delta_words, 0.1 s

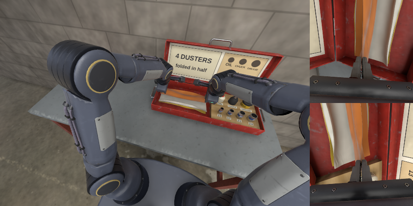R 286 502 432, 13 90 42, 26 -44 86, 2. L 57 500 500, 13 90 43, -26 44 -86, 3. Base. Camera 590, 0 79 61, 100 0 0

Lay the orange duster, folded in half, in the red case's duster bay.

R left 4 down 12 near 11 tipaway 1 close 2 L left 4 down 13 near 11 tipaway 1 open 2 B500500500
